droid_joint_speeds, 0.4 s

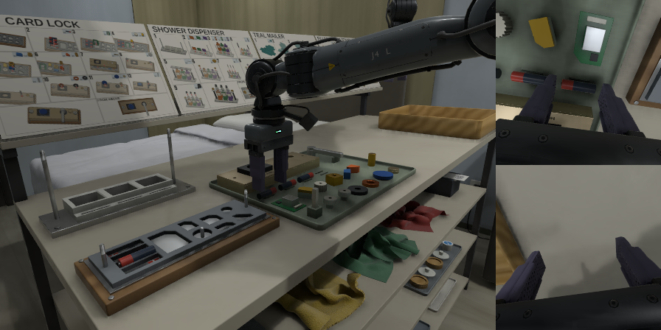R joints 76 60 -99 102 -71 -11 131, 428 -345 221, 0 0 -100, 0 100 0, 94. L joints -4 -1 10 89 3 -84 -13, 394 313 42, 0 0 -100, 0 100 0, 57. Torso joints 615. Base. Camera -42 778 271, 70 -65 -29, -69 -73 -3

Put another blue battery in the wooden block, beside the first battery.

[0.00, 0.00, 0.00, 0.00, 0.00, 0.00, 0.00, 0.00, 0.02, 0.00, 0.01, -0.11, -0.01, 0.09, 0.00, 0.40, 0.000, 0.000, 0.000, 0.000]
